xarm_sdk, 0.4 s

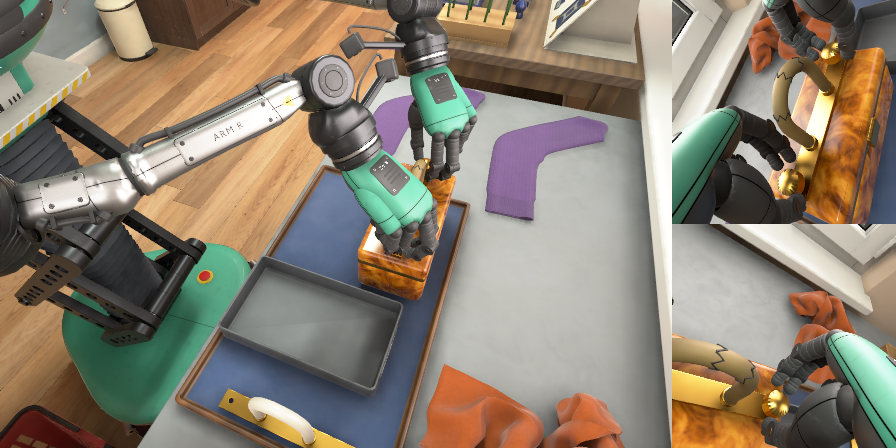R 637 -16 849, 0 2 -100, 93 -36 -1, 30, tips 15 24 124, 24 69 125, 6 69 125, -9 39 62, -22 39 58. L 652 137 848, 1 1 -100, -64 77 0, 30, tips 15 -24 124, 23 -69 125, 6 -69 125, -9 -40 63, -21 -38 57. Camera 662 -340 1270, -20 60 -78, 96 29 -3
right.set_servo_cartesian([637.3, -16.1, 848.8, -179.6, -0.9, 69.0])
right.set_gripper_position(264)
right.move_thumb(15.3, 24.4, 124.2)
right.move_index(23.8, 69.2, 125.3)
right.move_middle(6.4, 69.2, 125.4)
right.move_ring(-9.5, 39.3, 62.3)
right.move_little(-21.5, 39.3, 57.6)
left.set_servo_cartesian([651.8, 137.1, 848.1, 179.9, 0.8, -140.5])
left.set_gripper_position(263)
left.move_thumb(14.6, -24.5, 124.1)
left.move_index(23.3, -69.0, 125.1)
left.move_middle(6.3, -69.5, 125.2)
left.move_ring(-9.5, -40.5, 62.7)
left.move_little(-21.0, -38.5, 56.7)

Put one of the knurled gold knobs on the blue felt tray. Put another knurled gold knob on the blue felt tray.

right.set_servo_cartesian([636.3, -15.2, 849.3, -179.8, -0.2, 53.9])
right.set_gripper_position(179)
right.move_thumb(15.3, 28.7, 124.2)
right.move_index(23.6, 64.5, 125.3)
right.move_middle(6.4, 64.2, 125.4)
right.move_ring(-9.5, 40.3, 65.8)
right.move_little(-20.7, 39.3, 60.0)
left.set_servo_cartesian([651.2, 137.1, 849.3, 180.2, 0.5, -149.9])
left.set_gripper_position(204)
left.move_thumb(15.0, -24.3, 124.2)
left.move_index(23.3, -62.4, 125.1)
left.move_middle(6.5, -62.2, 125.2)
left.move_ring(-9.5, -40.0, 66.4)
left.move_little(-21.1, -38.6, 59.8)
